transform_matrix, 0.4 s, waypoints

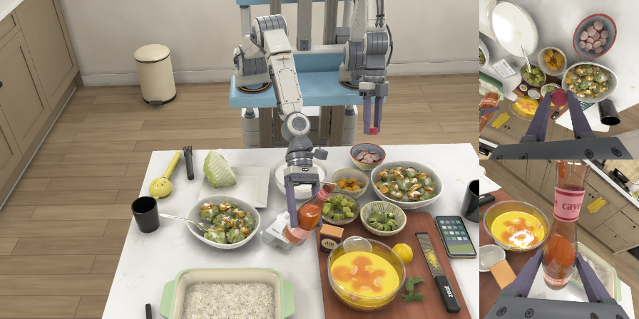R 966 -44 190, 78 8 -62, 37 -85 37, 62. L 627 169 226, 42 -2 -91, -51 83 -25, 30. Camera 1782 -124 1035, -78 -7 -62, -4 100 -6
right matrix: 0.498 0.372 0.783 0.966 0.516 -0.853 0.077 -0.044 0.697 0.366 -0.617 0.190; gripper: 0.062
left matrix: -0.753 -0.506 0.421 0.627 -0.564 0.826 -0.017 0.169 -0.338 -0.250 -0.907 0.226; gripper: 0.030

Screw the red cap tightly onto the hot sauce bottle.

right matrix: 0.507 0.440 0.741 0.941 0.509 -0.847 0.155 -0.039 0.695 0.299 -0.653 0.185; gripper: 0.051
left matrix: -0.753 -0.506 0.421 0.627 -0.564 0.826 -0.017 0.169 -0.339 -0.250 -0.907 0.226; gripper: 0.025
